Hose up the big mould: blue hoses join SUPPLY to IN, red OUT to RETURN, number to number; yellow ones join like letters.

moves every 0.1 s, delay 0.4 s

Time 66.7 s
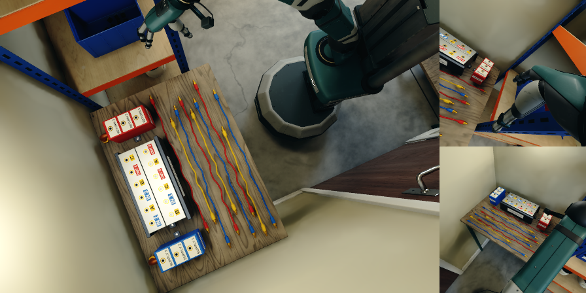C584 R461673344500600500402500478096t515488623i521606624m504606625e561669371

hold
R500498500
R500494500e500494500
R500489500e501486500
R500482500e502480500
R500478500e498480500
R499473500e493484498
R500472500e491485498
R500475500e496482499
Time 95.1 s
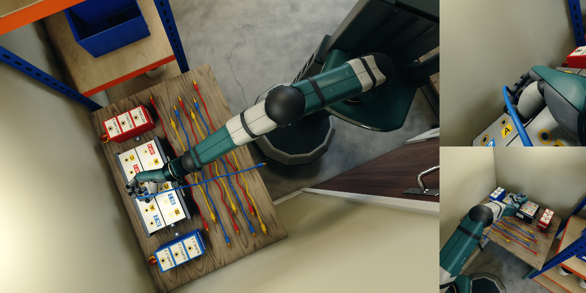C584 R427728231458531415410496543002t518534606i518559608m507543573e536658293

R501499502
Rt500501500
hold
hold
Rt500504500i501495501
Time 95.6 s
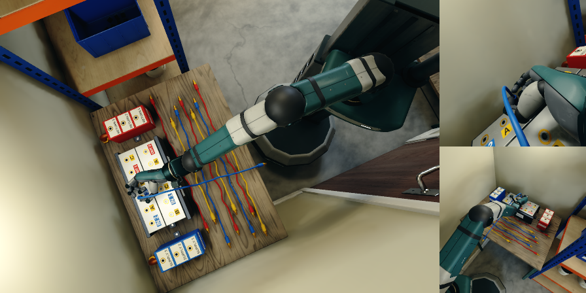C584 R427728231458531415410496543004t518533607i518561608m507543574e536658293

R500501499499500500500
Rt500499500i500495500
Ri500494499
Rt500503497i501494497m500500499
Rt501516491i503485490m500500497
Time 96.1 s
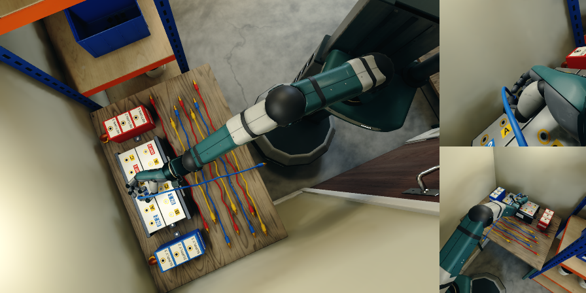C584 R427727232458531415410496543001t518535607i519558608m507543574e536658293

Rt502520488i504483487
Rt502518490i503485489m500500497
Rt501516492i502486491m500500497
Rt501514493i503488492m500500497
Ri502487492m500500497
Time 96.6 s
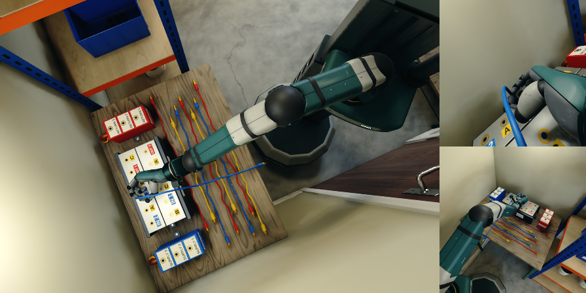C584 R427728231458530415410497543000t518536605i520553607m507543573e536658293

Rm500500497
hold
Rm500500497
Rm500500497
R499500499501500500500
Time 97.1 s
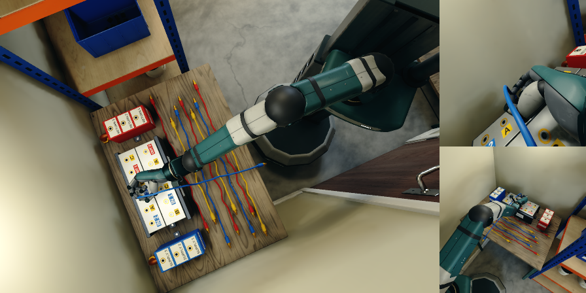C584 R427728231458530415410497543000t518537606i519553607m507543568e536658293

R498501497m500501498
R499503497
R499505499
R500509500t502517490i503484489m500501499
R500513500500500499500t502520488i504482487
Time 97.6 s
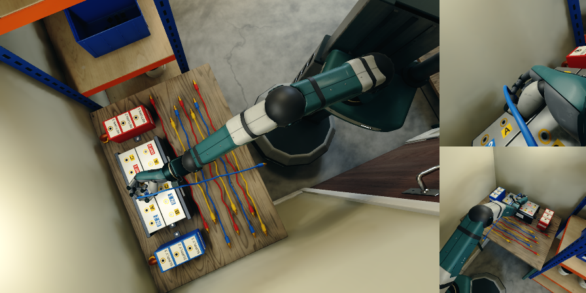C584 R427728231458531415410497543000t519537606i520553607m507543564e536658293

R500517499t502523485i504479484
R500520499t503525483i505477482
Rt503527480i506476479
Rt504528479i506475478
R501515501
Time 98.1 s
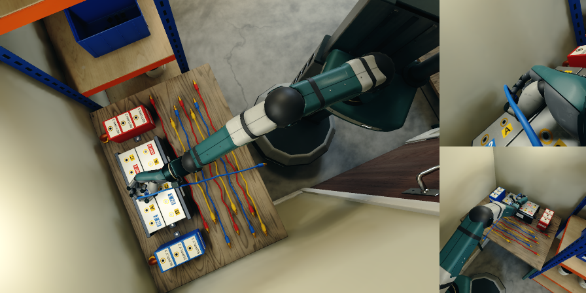C584 R427728231458530415410496543000t519537605i519553607m507545563e535660293

hold
hold
R501511501i506475479
R501507501t502520487i504482486m500499503
R501503501t500505498i500498497m500498507
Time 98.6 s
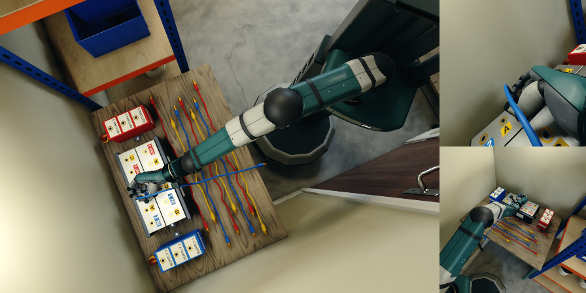C584 R427730230458530415410496543000t519538605i519553607m507545562e535661292

R501499501t499493501i498511500m500500508
R501499500t499490503i498513501m499500509
R501498501t499489503i498513501
R503494504t499494501i499505501
R506490510500501501500t500499499m500500501
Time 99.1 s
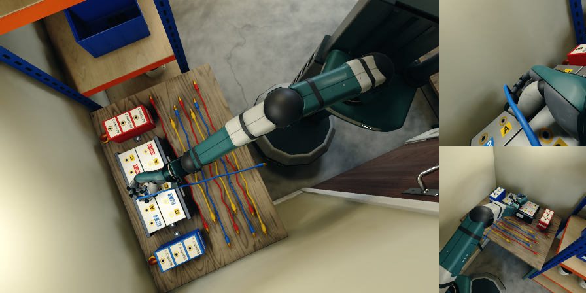C584 R427729230458531415410497543000t518537605i519554607m507543567e535660293

R516486517i500498500
R527484522500501500500t500501499
R538485524
R545487525500501500500
R549489524
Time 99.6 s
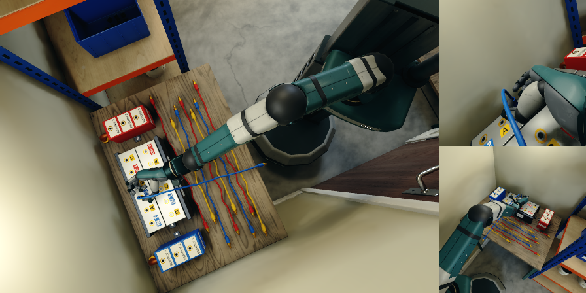C584 R429727234457531415410496544013t517527607i517567608m506544574e536657294

R550489523500500499500
R551489522500500497500
R551489522500500495500
R550489520501500491500
R548489516501500486500
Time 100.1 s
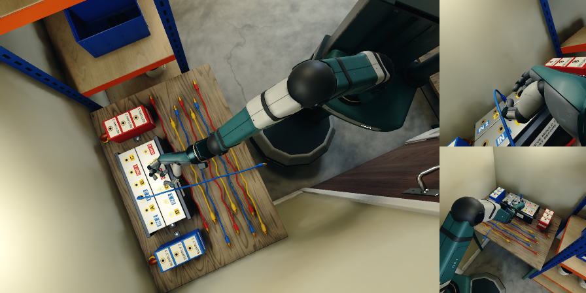C584 R450720247456531416411496545011t517528606i517566608m506544574e545638300

R542490511502501483500
R536492507502501481500
R531493505502501480500
R530494505503502480500
R529494506504502481500
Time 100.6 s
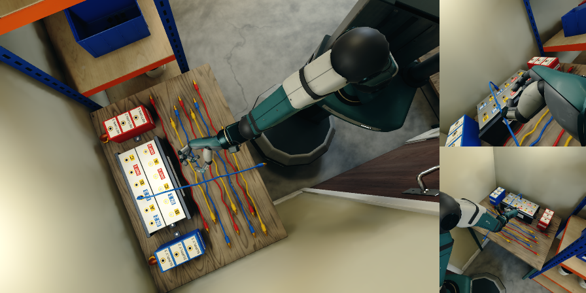C584 R473715257459537417412507547011t517528606i517566608m506544574e562620307

R529495505504502481500
R529497505504502481500
R529498505504503481500
R529498505505503481500
R528499505506503481500
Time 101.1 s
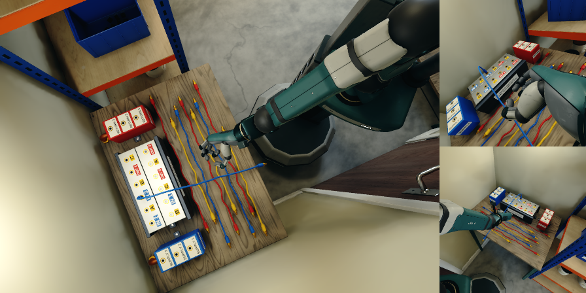C584 R492711262473554420422536551011t517528606i517566608m506544574e581609315

R528500505506503481500
R529503505506503481500
R529508505507503482500
R528515504507504482500
R528524504508504482500
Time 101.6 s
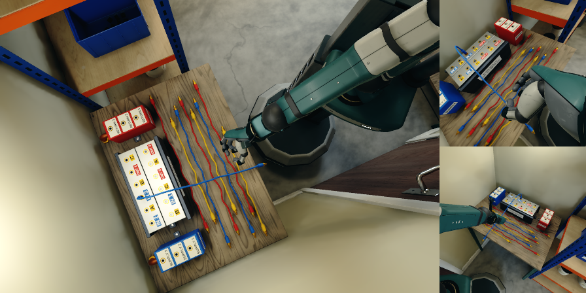C584 R506711265488566426439554558011t517528606i517566608m506544574e593606320

R529531504509503483500
R529538505509503483500
R529543505510503484500
R526547503510502485500
R522549502509501487500
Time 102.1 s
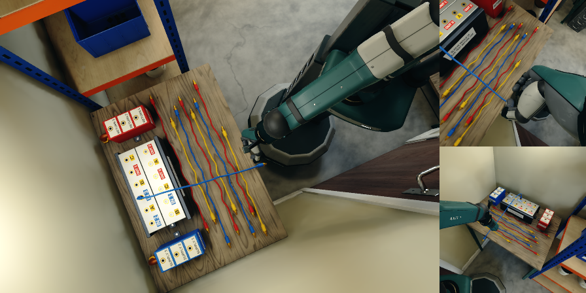C584 R523719269508576436465562570011t517528606i517566608m506544574e593606319

R515545499506501491500
R509540497504500495500
R504531496502499497500
R500522496
R499511498
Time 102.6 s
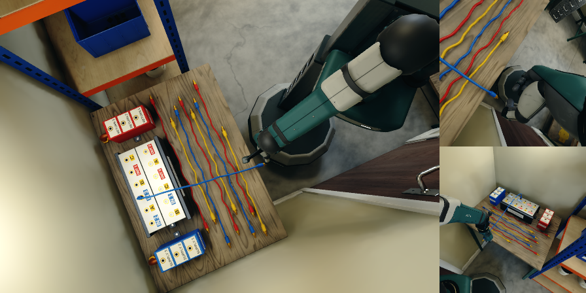C584 R538743271526582449484556581011t517528606i517566608m506544574e578612307

hold
hold
hold
R499505495500499499500
R498511491501497499500
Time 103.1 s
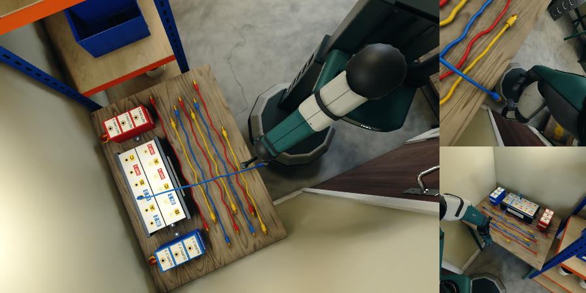C584 R539755269530582451485554583011t517528606i517566608m506544574e568619299

R497515488501496498500
R496516488501497498500
R497515489501498499500
R498512491500498500500
R498509494
